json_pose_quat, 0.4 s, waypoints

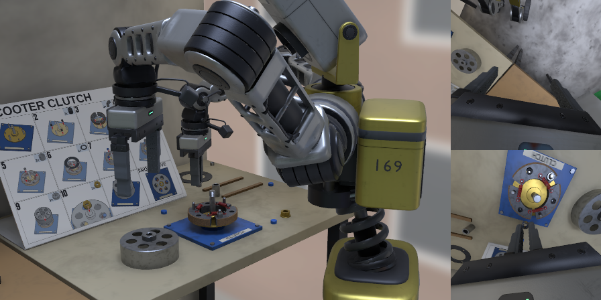R 392 -261 116, 0 0 -100, 0 100 0, 12. L 319 248 297, 0 0 -100, 0 100 0, 110. Base. Camera -76 1138 618, 26 -92 -28, -96 -27 -1
{"right": {"position": [0.392, -0.261, 0.116], "rotation": [0.000, -0.002, 1.000, 0.001], "gripper": 0.012}, "left": {"position": [0.319, 0.248, 0.297], "rotation": [0.000, 0.000, 1.000, 0.000], "gripper": 0.110}, "base": [0.000, 0.000, 0.000]}

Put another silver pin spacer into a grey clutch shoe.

{"right": {"position": [0.395, -0.224, 0.096], "rotation": [0.000, -0.064, 0.998, 0.003], "gripper": 0.000}, "left": {"position": [0.319, 0.247, 0.297]}}
